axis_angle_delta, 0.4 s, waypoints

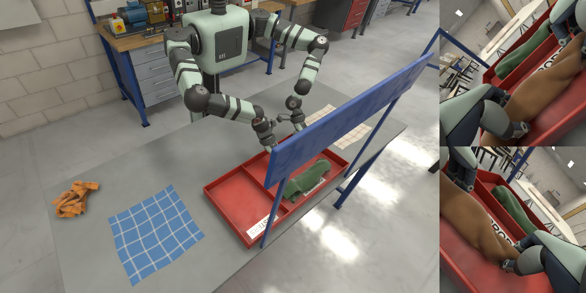R 537 -34 18, -3 10 -99, 99 10 -2, 3, tips 13 28 106, 18 43 106, 4 44 106, -11 38 102. L 521 120 19, 0 -11 -99, -99 -11 1, 24, tips 13 -12 105, 18 -52 105, 3 -43 107, -11 -41 103. Base. Camera 917 -587 770, -58 39 -72, 57 82 -1

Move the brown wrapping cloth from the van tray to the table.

right position: 0.0 0.0 -0.1; rotation: -0.59 0.72 0.35 0.1; gripper: 0.0; thumb: 0.1 1.6 -0.5; index: -0.2 -0.8 -0.3; middle: 0.0 -0.4 -0.2; ring: 0.0 0.0 0.0
left position: 0.0 0.0 -0.1; rotation: -0.48 0.52 0.70 0.1; gripper: 0.3; thumb: 0.1 -2.1 -0.4; index: -0.1 0.8 -0.3; middle: 0.0 0.5 -0.3; ring: 0.1 0.0 -0.1
base: 0.0 0.0 0.0
